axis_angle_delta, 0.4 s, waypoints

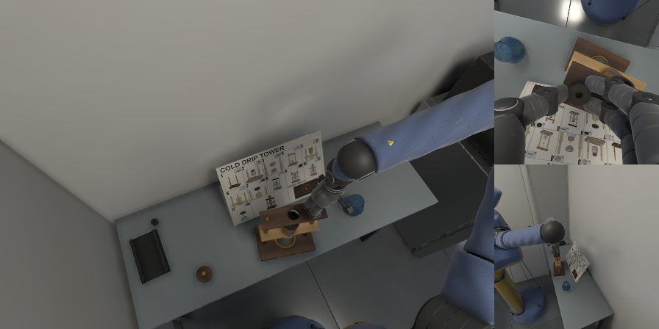R 484 -301 359, 0 0 -100, 4 100 0, 19, tips 0 -21 176, 15 20 177, -15 20 177. Base. Camera 322 87 1342, 39 -25 -89, -56 -83 -1

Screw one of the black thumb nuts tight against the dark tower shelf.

position: -0.2 0.0 0.0; rotation: 0.00 0.00 -1.00 44.4; gripper: 0.4; thumb: 0.0 1.4 -0.6; index: 0.0 -0.9 -0.3; middle: 0.0 -1.1 -0.4
base: 0.0 0.0 0.0
